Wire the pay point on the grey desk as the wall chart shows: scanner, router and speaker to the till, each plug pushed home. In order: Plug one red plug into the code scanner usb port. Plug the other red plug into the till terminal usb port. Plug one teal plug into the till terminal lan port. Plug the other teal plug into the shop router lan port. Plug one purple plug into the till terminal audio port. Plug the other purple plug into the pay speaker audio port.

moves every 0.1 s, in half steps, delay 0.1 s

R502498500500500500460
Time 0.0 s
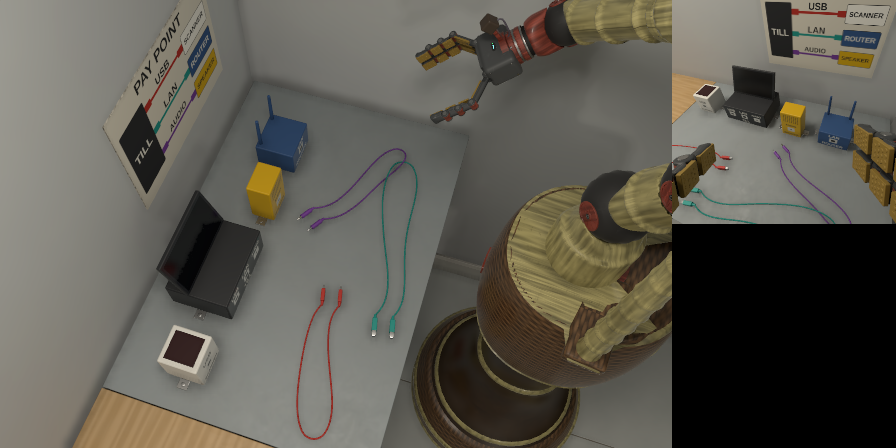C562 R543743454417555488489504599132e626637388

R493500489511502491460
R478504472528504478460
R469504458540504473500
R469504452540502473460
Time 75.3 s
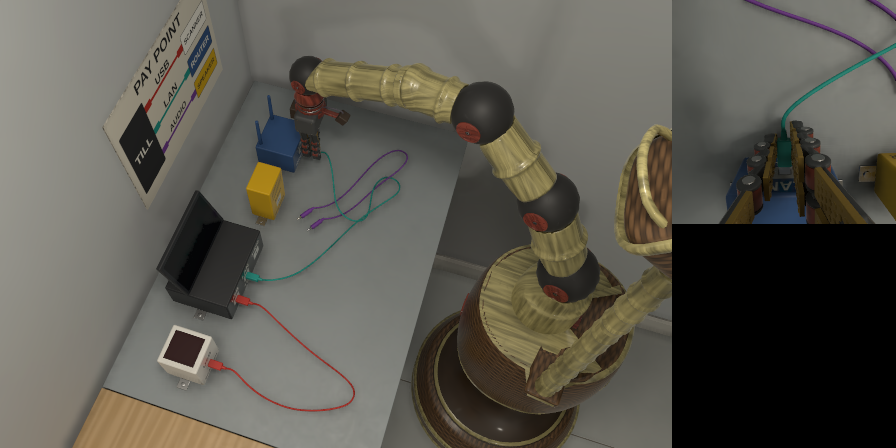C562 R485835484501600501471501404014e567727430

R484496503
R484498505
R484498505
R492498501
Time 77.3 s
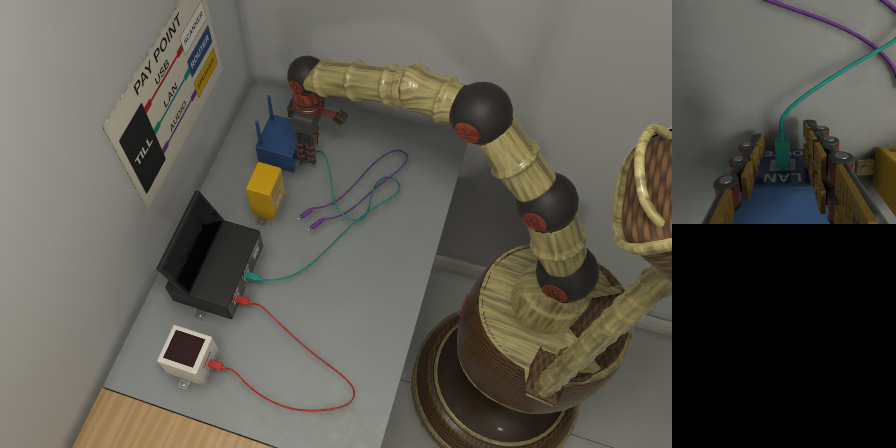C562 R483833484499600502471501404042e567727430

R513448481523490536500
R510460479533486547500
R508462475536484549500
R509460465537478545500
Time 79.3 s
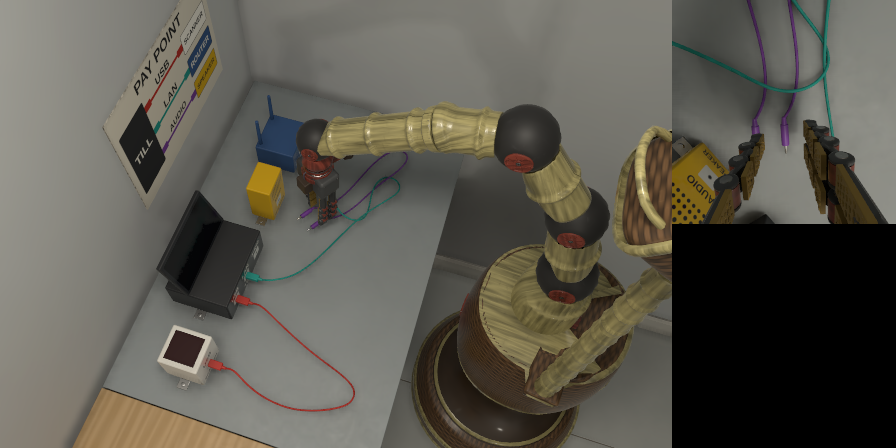C562 R490830438500600501564501423042e580714407

hold
R500498502
hold
hold
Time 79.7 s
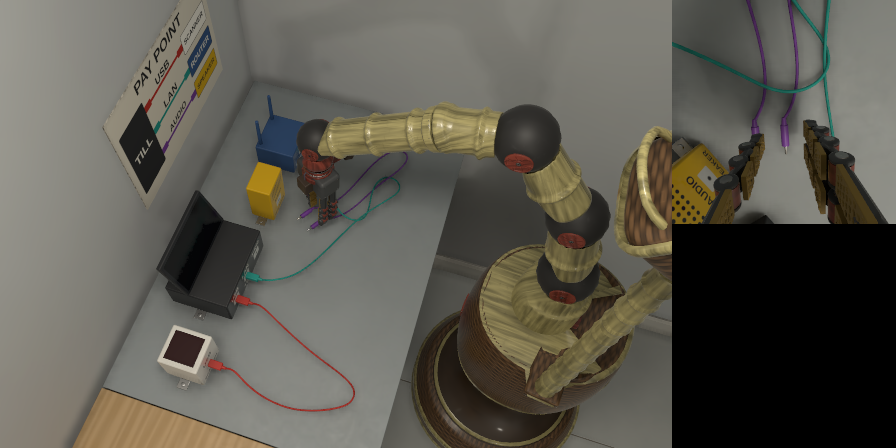C562 R490830438500600500564500423042e580714408

R504496502
hold
hold
hold
R500514500500498500477
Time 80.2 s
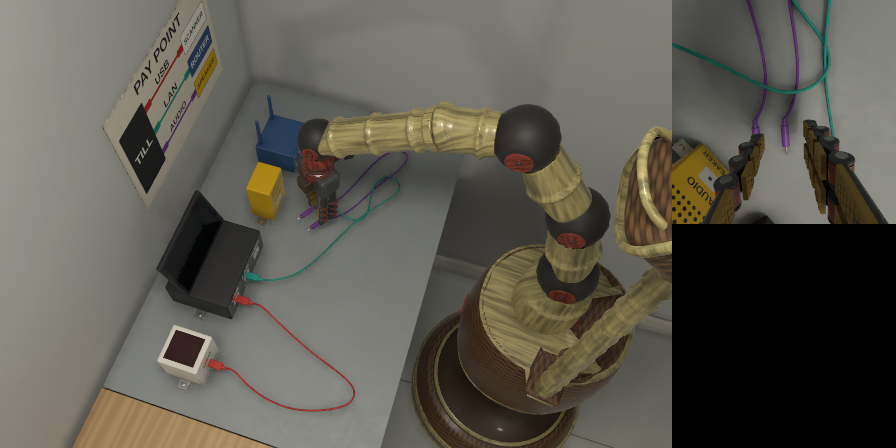C562 R490830439500600500564500423042e580714408

R500530498
R500538498498498500500
R500534498498496500500
R500530500
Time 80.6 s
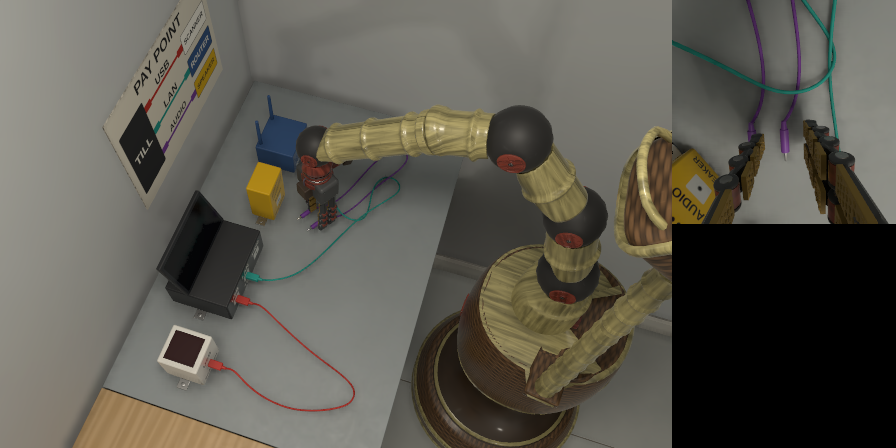C562 R490836438500600500565500424042e577715409

R500526500
R502522500
R504518500
R504508500
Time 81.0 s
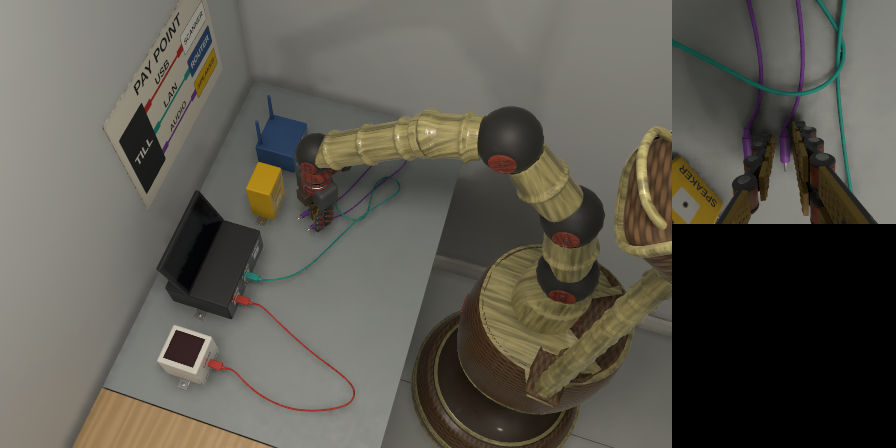C562 R489843438500600499566499425019e574717410

hold
hold
hold
R502498500500500500481
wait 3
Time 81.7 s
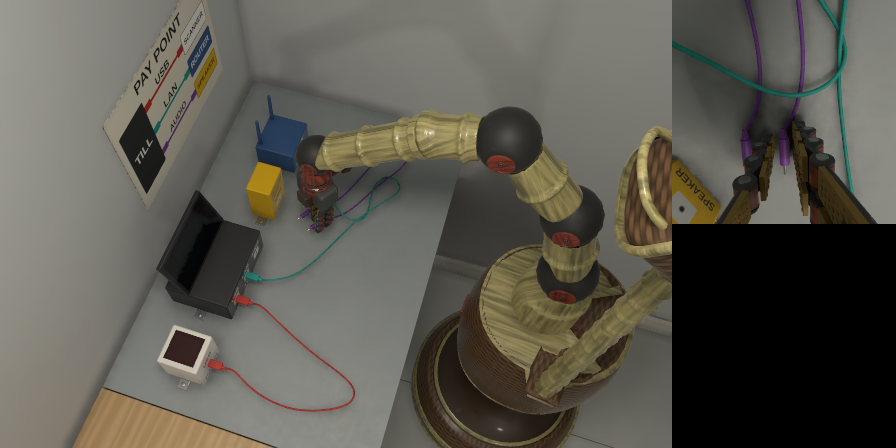C562 R490843438500600500566499425018e574718410

hold
hold
hold
hold
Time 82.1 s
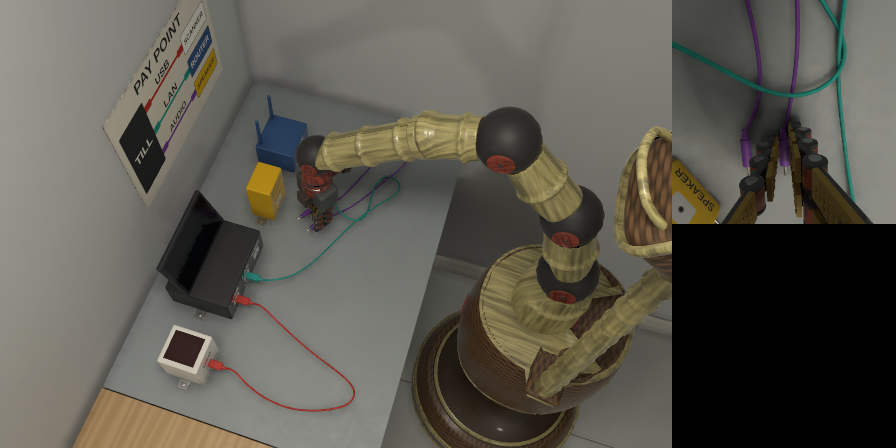C562 R490843438500600500566499425010e574718410

R502494502500500502500
R502476500503502508500
R502458498507504519500
R500450494509508535500
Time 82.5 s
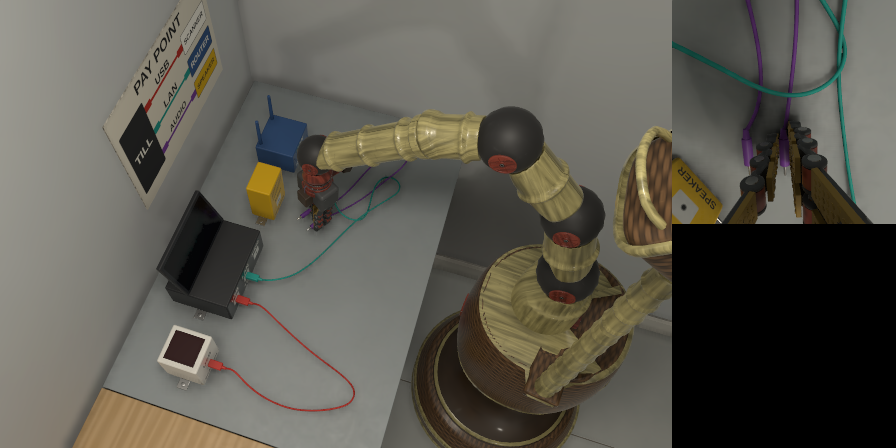C562 R489842438498600500565502424009e576717409

R498452494512512549500e588460470
R497454492512516555500e591464467
R495452488510518557500e585474468
R492450479502522554500
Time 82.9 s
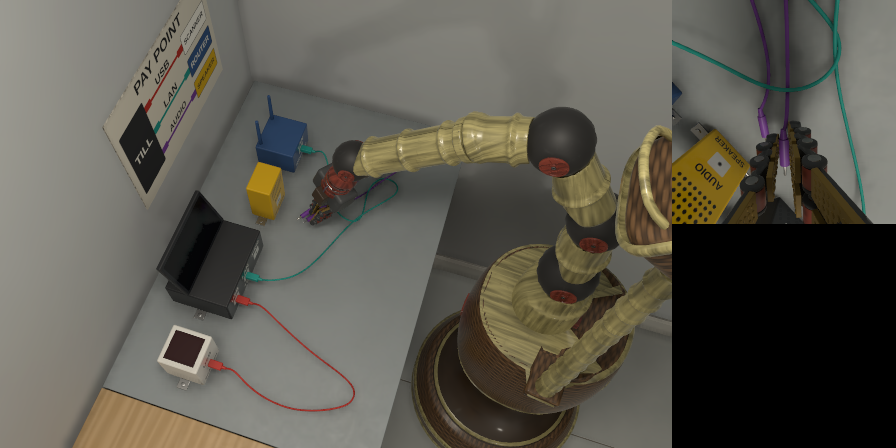C562 R489832436467594510554528420009e594709402

R486446467490528549500
R479448452475534534500
R474456440464538521500
R465472431459538513500
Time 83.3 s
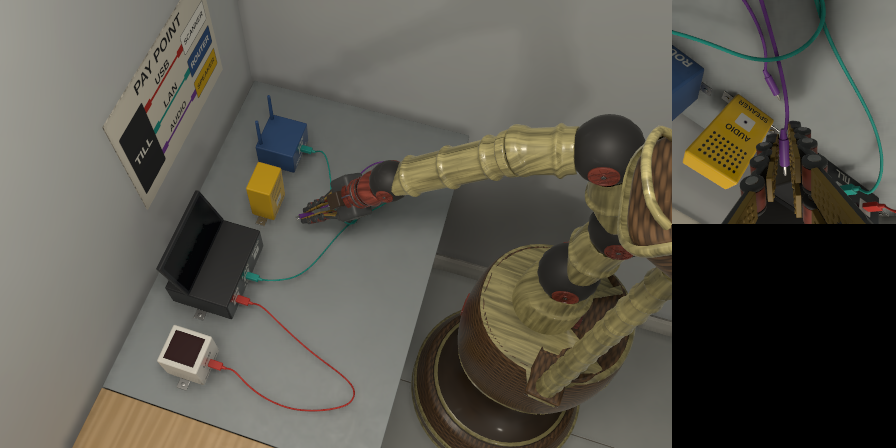C562 R485822429440578516524536410009e608706397

R461488429455538509500
R461508435458536493500
R462522445464532475500
R467530461471528462500
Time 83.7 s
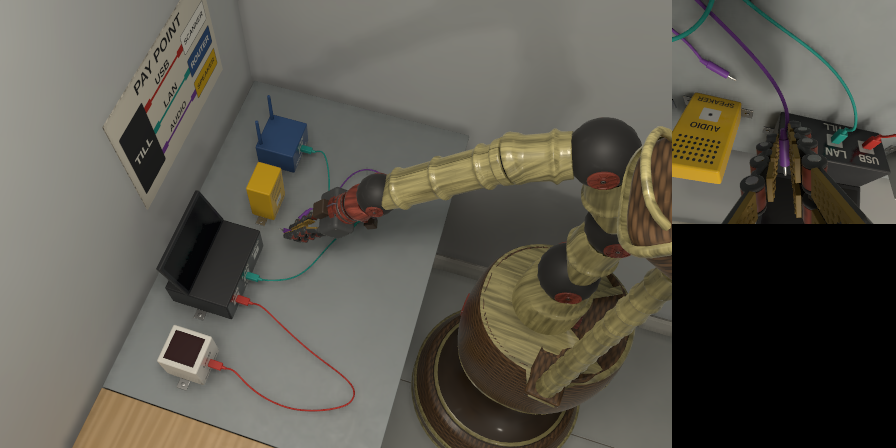C562 R477820415441580510495508400009e604706395

R474532474477522452500
R481530485484518447500
R485530491488516445500
R488530497491512453500
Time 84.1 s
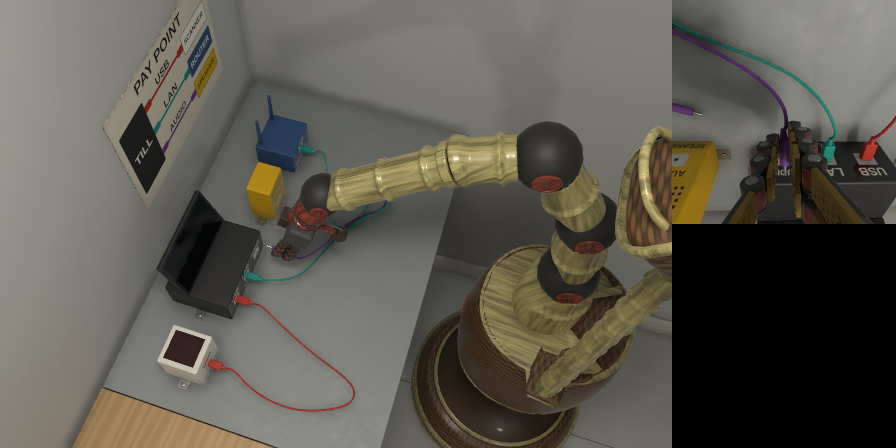C562 R471827409472596503477497403009e582711397

R490528501493506463500
R492522503495504480500
R494516504
R498506502
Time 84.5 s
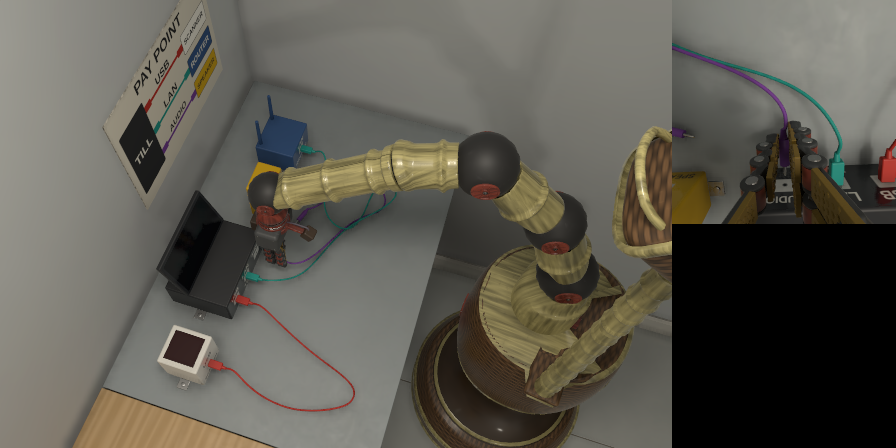C562 R467833408500600499471499404009e564720399

hold
R502498500
hold
hold
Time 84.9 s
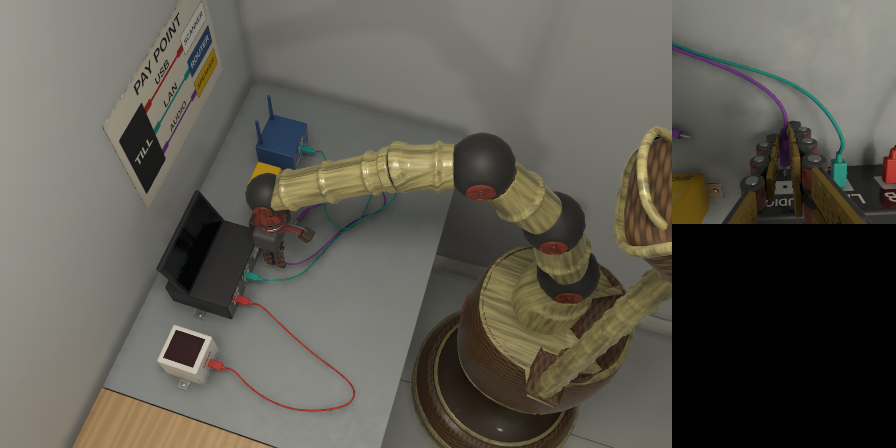C562 R467834408500600499470499404009e563721399

hold
R494494506502498500500
R485494509
R483496507
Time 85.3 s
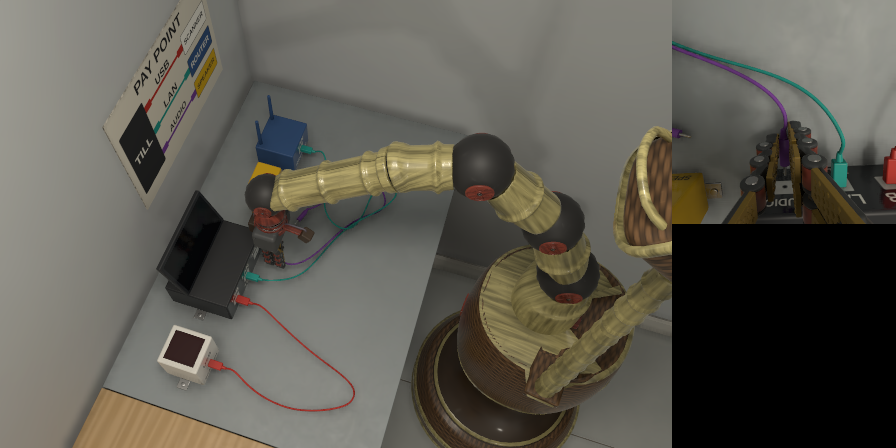C562 R466834409500600500471500404009e562721399

R488498505
R492496505
R496496504
R494496504
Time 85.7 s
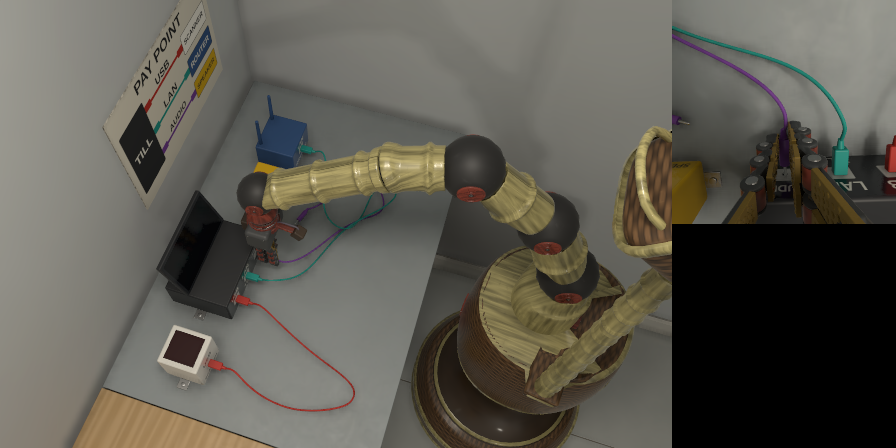C562 R463835410500600500471500404009e559723400

R494494504
hold
R498494502
hold
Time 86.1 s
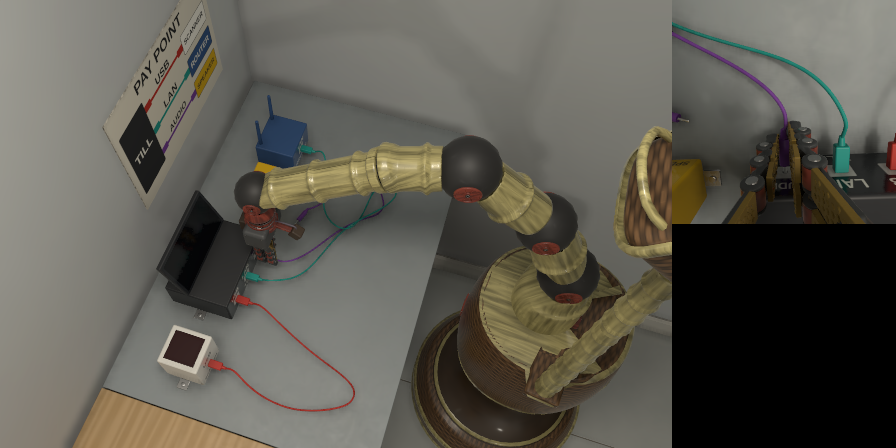C562 R462835410501600500471500404009e558724400

hold
R492494503
R485496507
R483496507
R483496507
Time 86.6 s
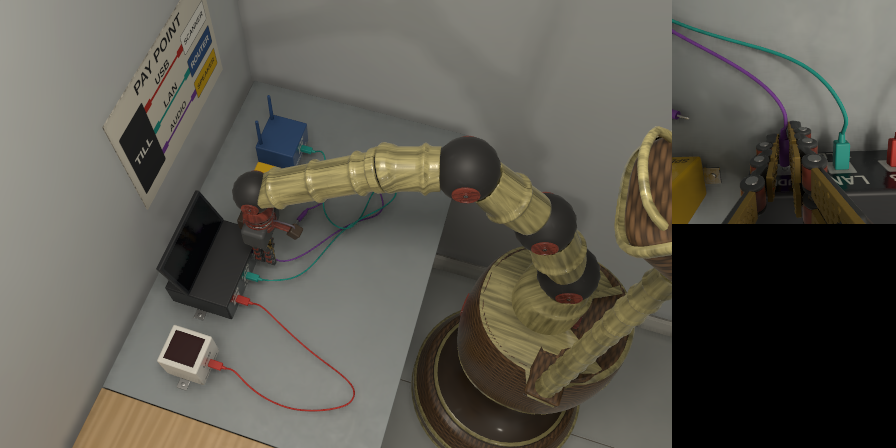C562 R461835411501600500471500404009e557725400

R485496507
hold
R498496502
R502496502
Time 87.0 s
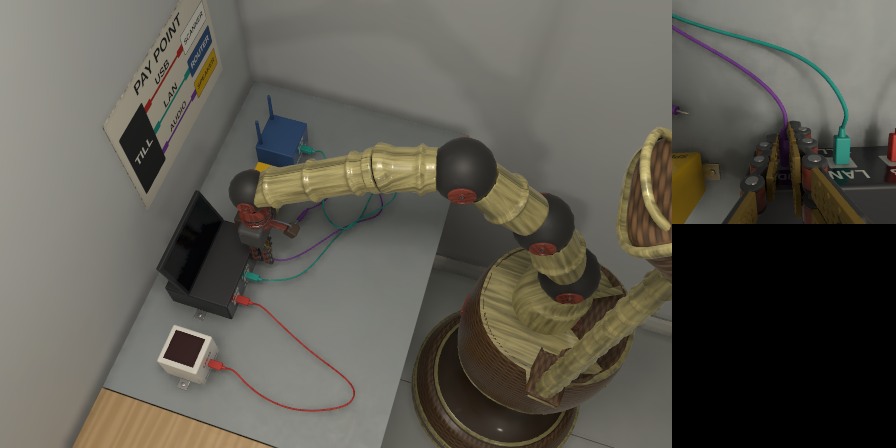C562 R460835411501600500471500404009e556726400

hold
R502496502
hold
hold
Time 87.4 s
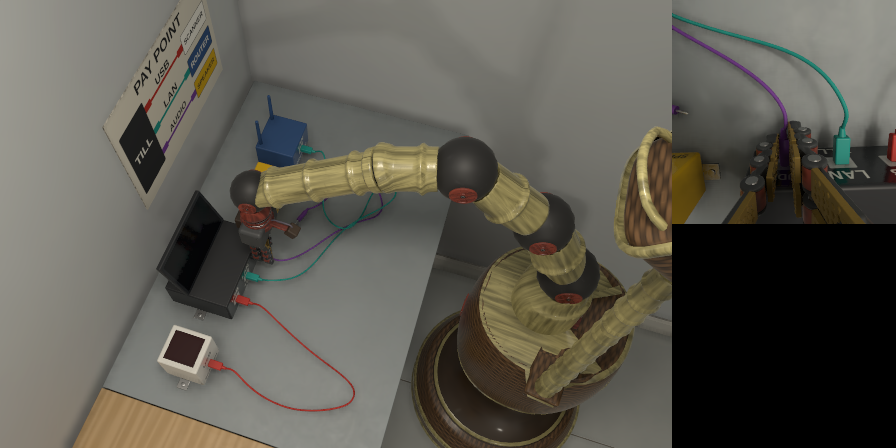C562 R460835411500600500471500404009e556725400

R502496502500500500533
hold
hold
hold
R504496500
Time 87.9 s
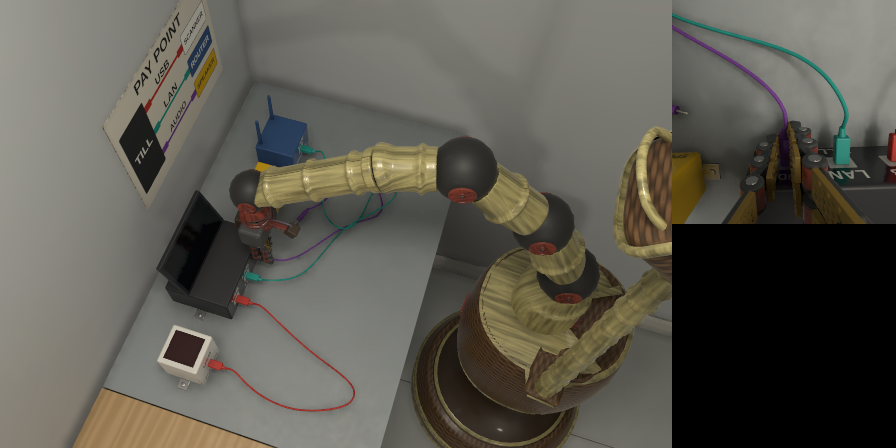C562 R460835411501600500472500404011e556725400

hold
hold
hold
hold
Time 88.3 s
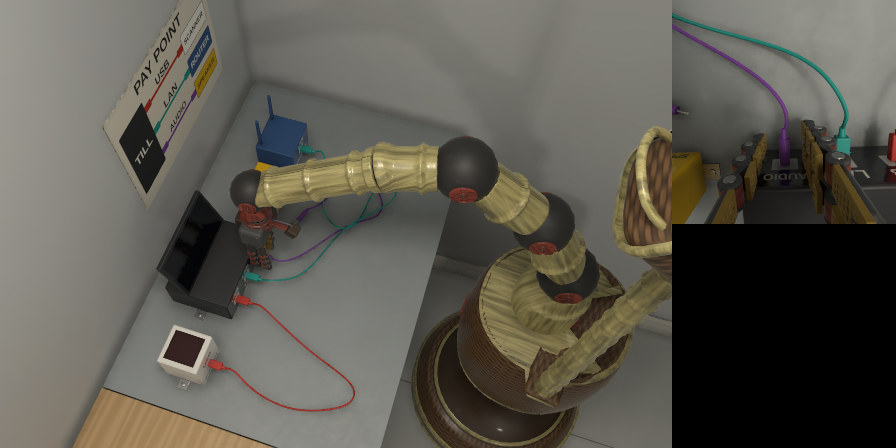C562 R460835411501600500471500404042e557725400

hold
R506484502500500504500
R514460503502500506500
R520444505503496520500
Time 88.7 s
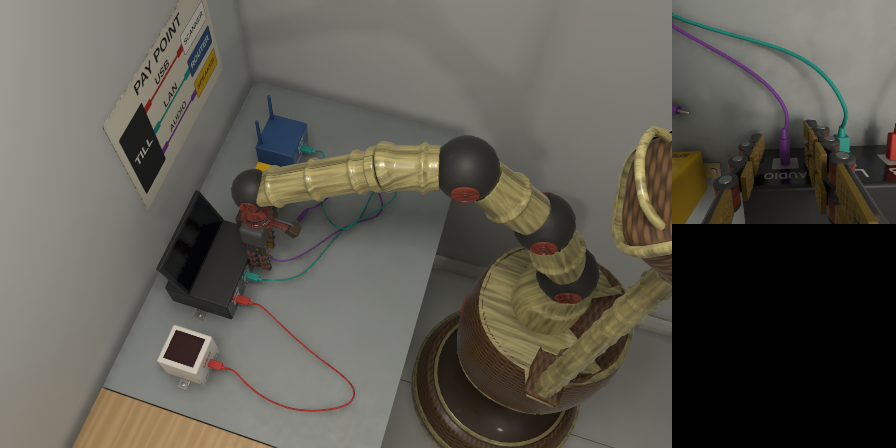C562 R460833411499600500471500404043e558725400

R518450507505490538500
R515462511510484551500
R513466515514482555500
R513466519518478551500
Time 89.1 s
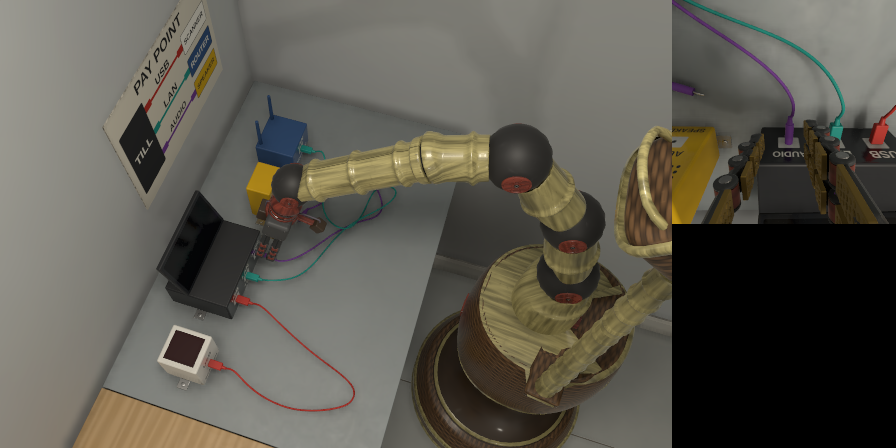C562 R463824413470595504480498402043e576714398

R516464525523474548500
R520464534527470538500
R527466542534466525500
R529470548539462511500
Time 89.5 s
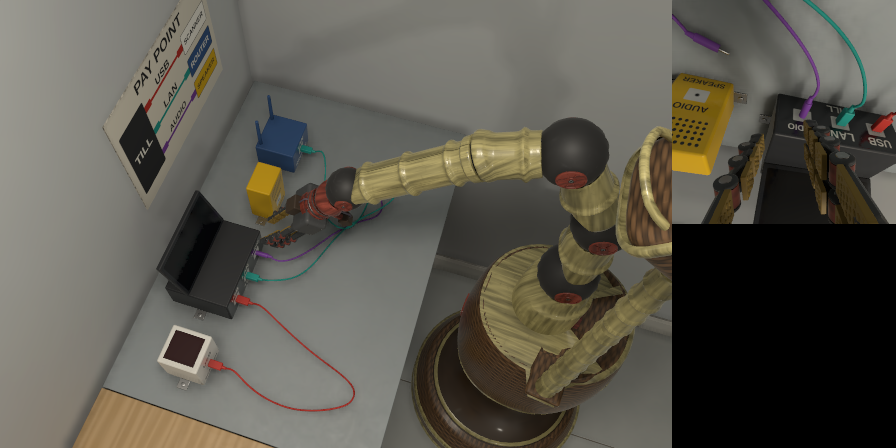C562 R466817418440580510499512401043e595708397

R530478552542460499500
R528486556543460491500
R528496558543460487500
R528506556538462481500
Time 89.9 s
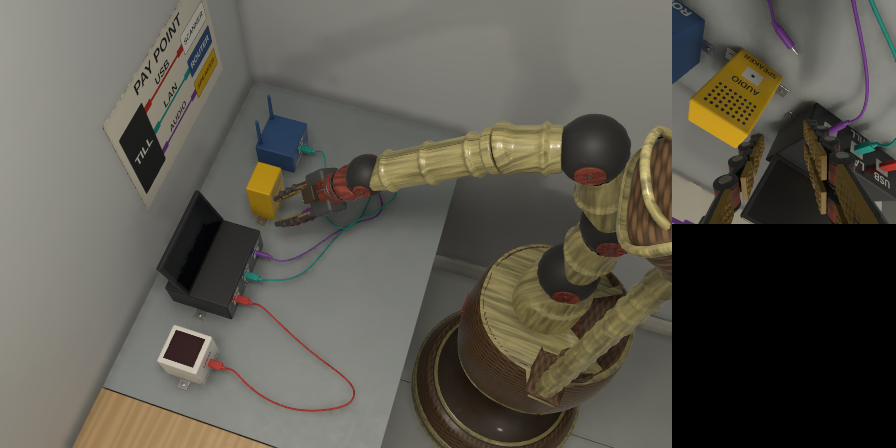C562 R472814429437577515529540413042e602706397

R528514554530464472500
R523520546519468461500
R519524538508472450500
R514528527498476446500
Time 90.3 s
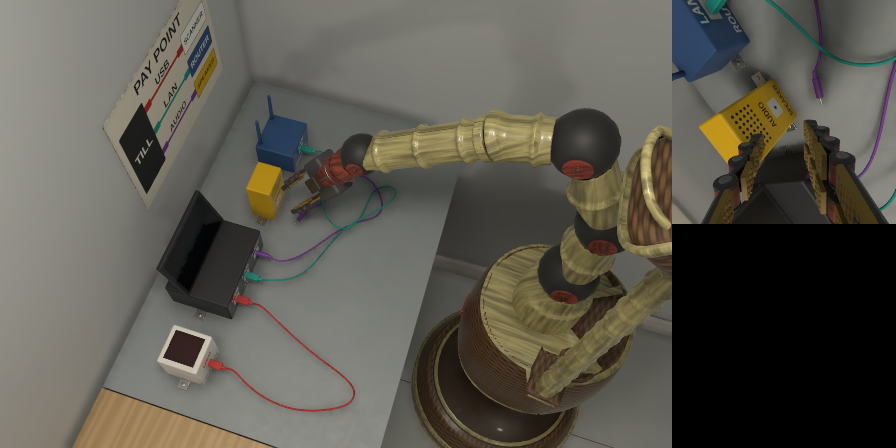C562 R477818440452587514560544433043e599707400

R512528521492480445500
R513530515490484447500
R511530511488486451500
R510530507489492463500
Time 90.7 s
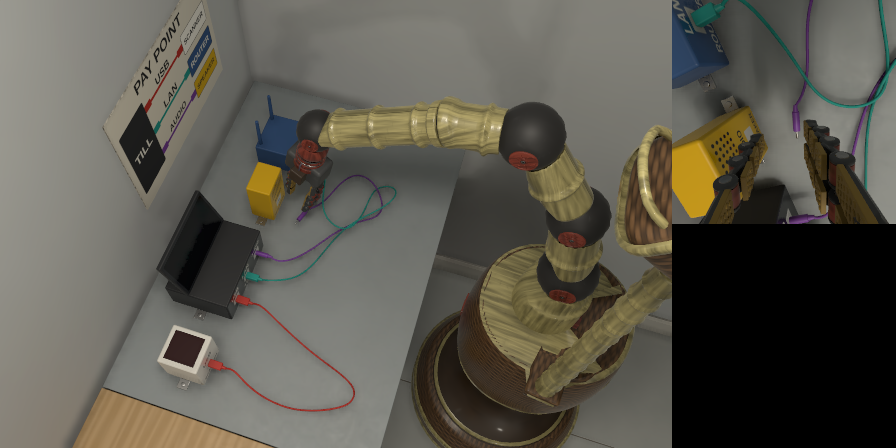C562 R479824444488599504581512442043e582712408

R506528504
R506518502498500496500
hold
hold
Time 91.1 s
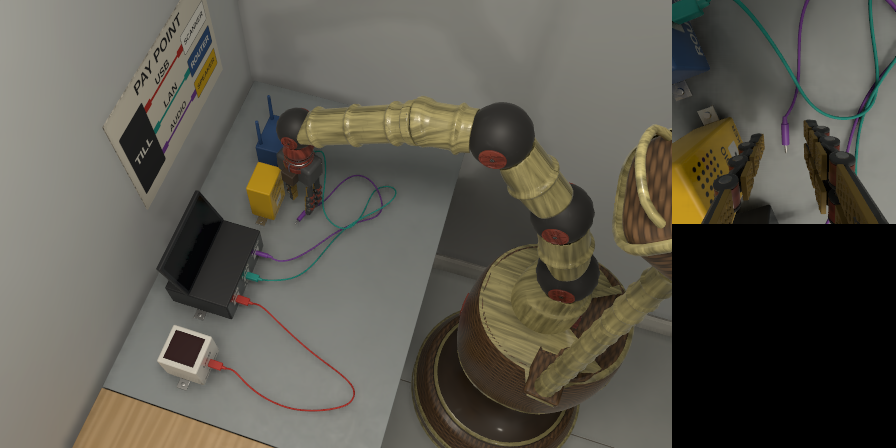C562 R480830444500600500583500444043e571718412

hold
hold
R502498500
R502500500500500500477
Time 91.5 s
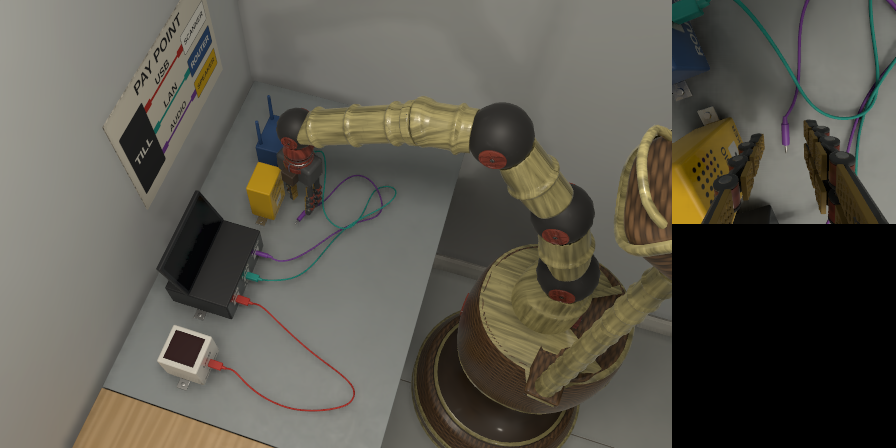C562 R480830445500600500583500444043e571718412

R504514500
R502528500
R502536498
R502536498
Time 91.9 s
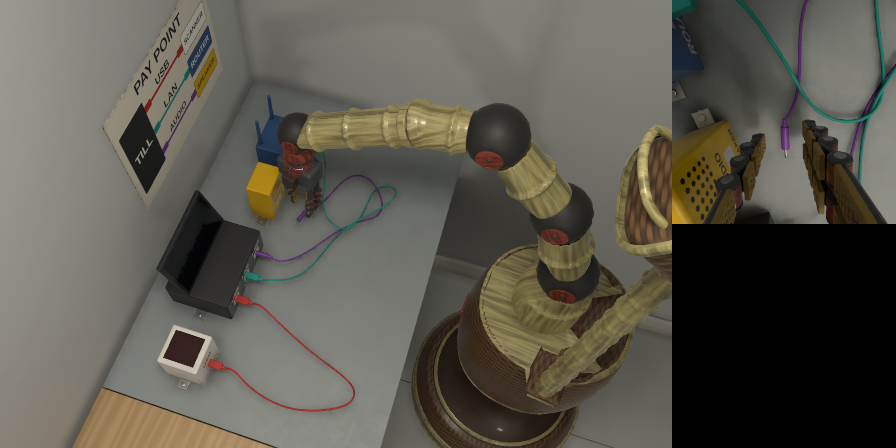C562 R480834444500600500583500444037e570719412

R504532498
R504528500
R502522500
R504518500
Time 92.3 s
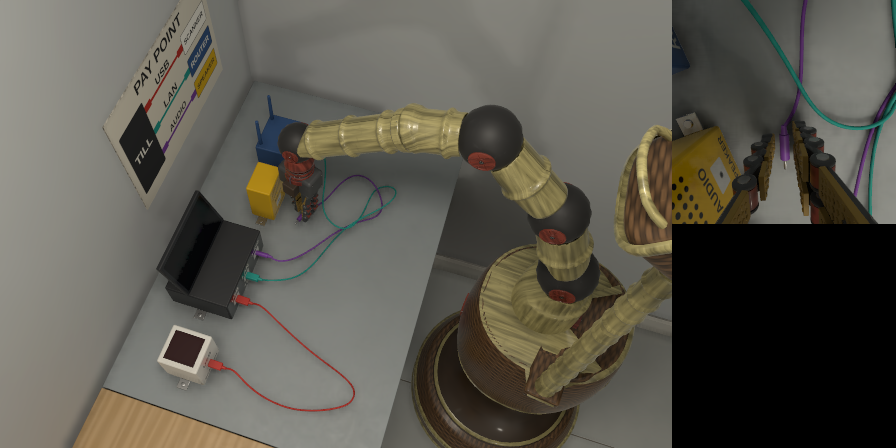C562 R480842444500600500583500444020e567721413

R504508500
hold
hold
R502500500500500500481
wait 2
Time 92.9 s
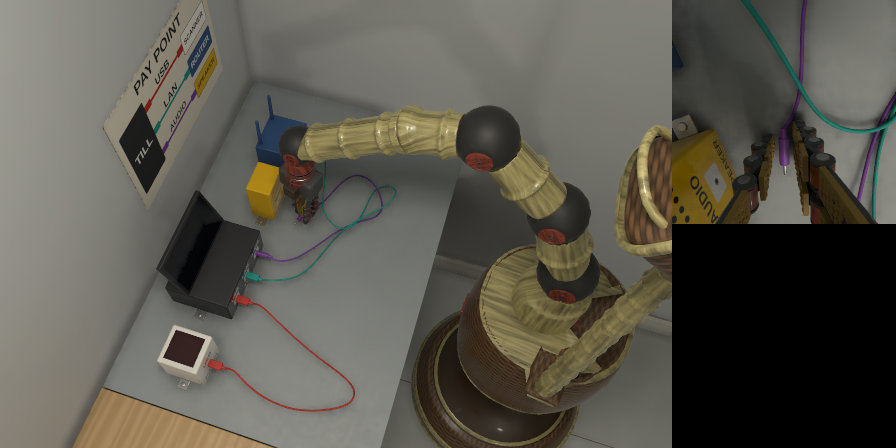C562 R480843444500600500583500444019e566722413

hold
hold
R502498502
hold
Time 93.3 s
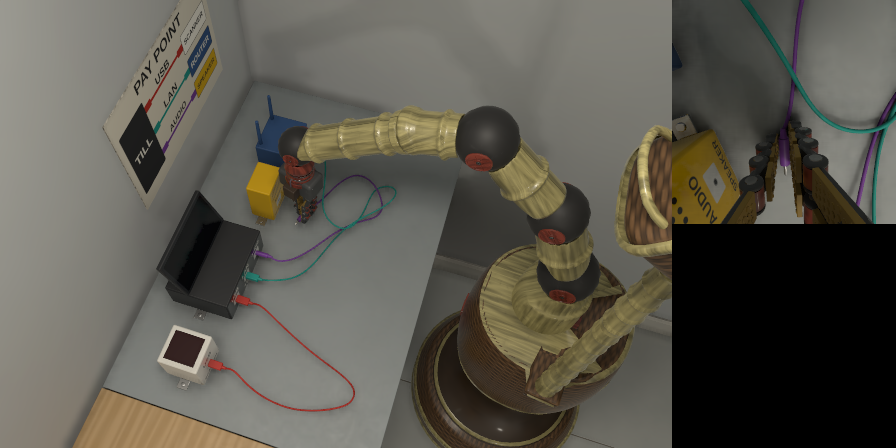C562 R480844444501600500583499444010e566722413

hold
hold
hold
R504490500500504502500
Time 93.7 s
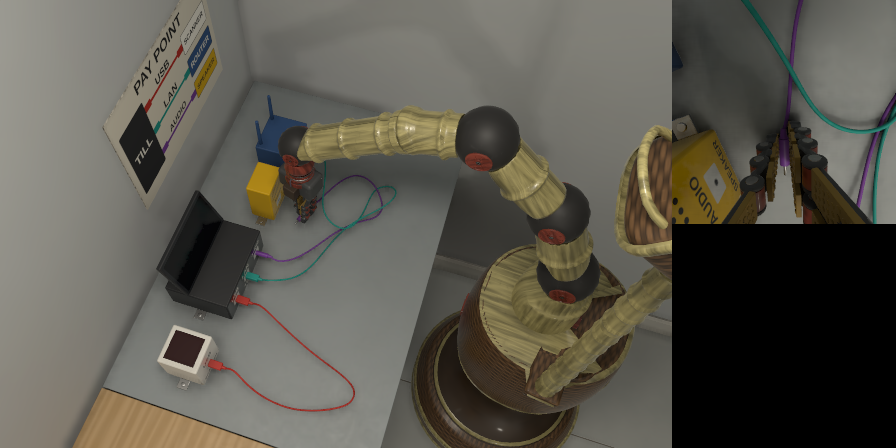C562 R480844444500600500583500444009e566722413

R506476500500510502500
R508466499500524500500
R508470499500540500500
R504480500500550500500
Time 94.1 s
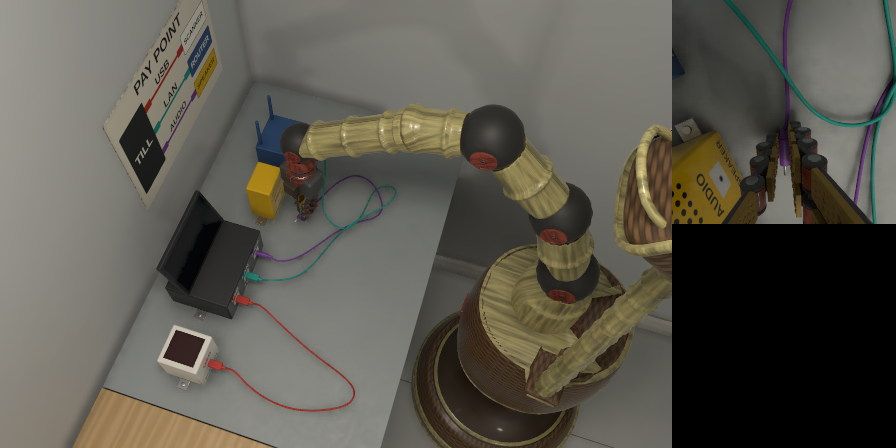C562 R481840444500600500577500437009e568720413

R504484500500552500500
R504484500498552500500
R504484500498552500500
R504484500500552500500
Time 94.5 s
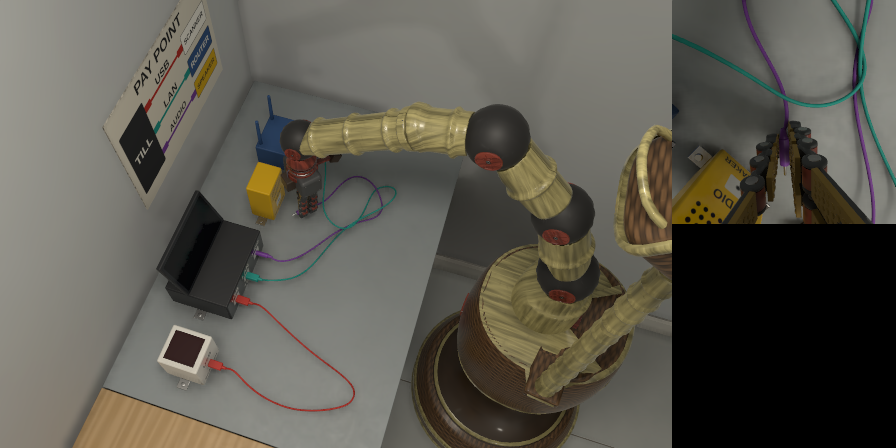C562 R481837443500600500548500412009e570719412

R504484500500552500500
R504484498500552500500
R504486500498552500500
R498490502498552500500
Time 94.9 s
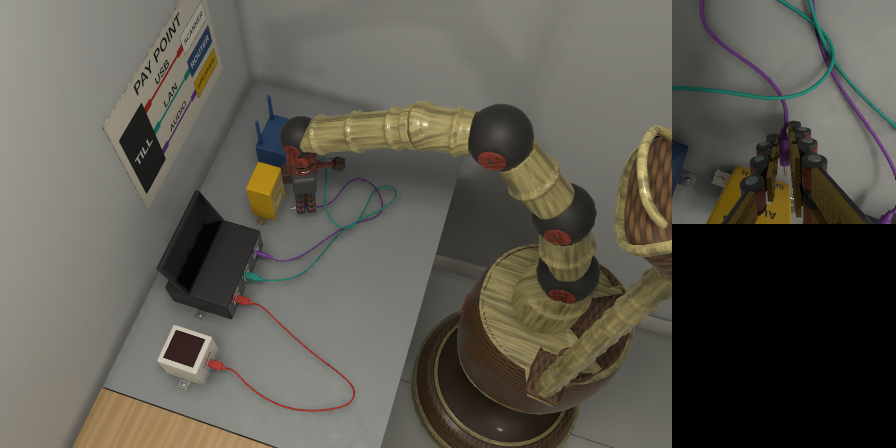C562 R482834443500600500511500401009e571718411

R492496503500552500500
R488502503500542500500
R486506505500524502500
R490504505
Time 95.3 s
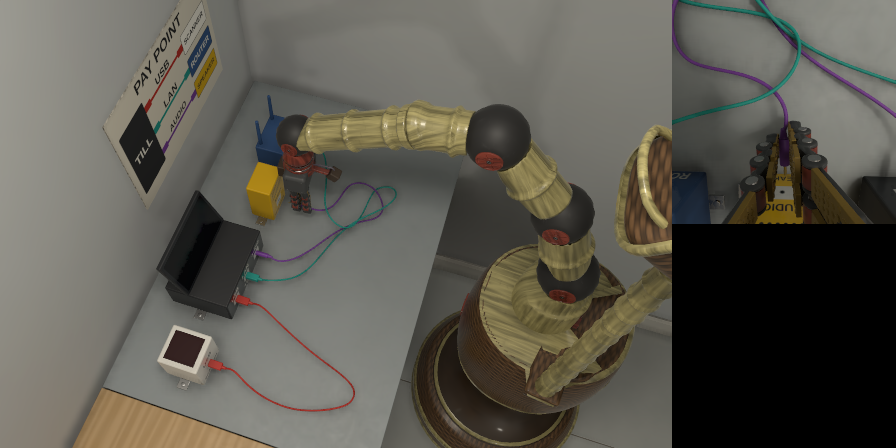C562 R480834444501600500475500403009e569719412

hold
R502498500500500500500
R502496500
hold
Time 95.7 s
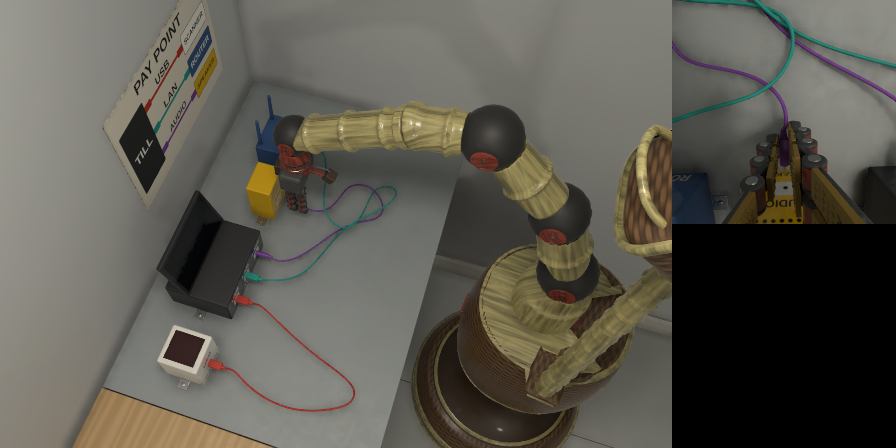C562 R478835444500600500471500404009e568720412

R496496504
R488496505
R483496507500502500500
R486498505
